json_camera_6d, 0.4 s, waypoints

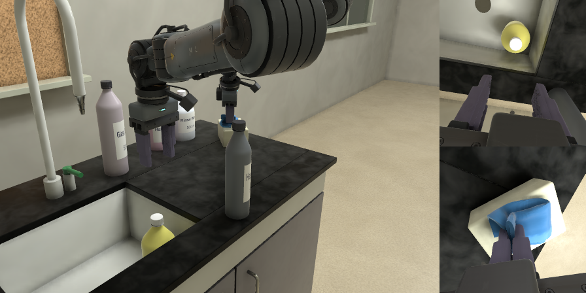R 36 -101 1299, 2 80 60, 7 -60 80, 7. L -135 19 794, 0 92 39, 64 -30 71, 55. Base. Camera 503, 0 -92 -39
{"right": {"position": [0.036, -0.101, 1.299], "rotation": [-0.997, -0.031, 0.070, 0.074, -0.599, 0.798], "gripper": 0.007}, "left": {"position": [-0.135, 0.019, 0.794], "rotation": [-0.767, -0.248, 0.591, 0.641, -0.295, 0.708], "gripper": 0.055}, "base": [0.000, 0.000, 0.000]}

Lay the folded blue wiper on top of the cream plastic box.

{"right": {"position": [0.037, -0.101, 1.298], "rotation": [-0.997, -0.032, 0.068, 0.073, -0.595, 0.801], "gripper": 0.017}, "left": {"position": [-0.135, 0.019, 0.794], "rotation": [-0.767, -0.247, 0.592, 0.642, -0.296, 0.708], "gripper": 0.055}, "base": [0.000, 0.001, 0.000]}
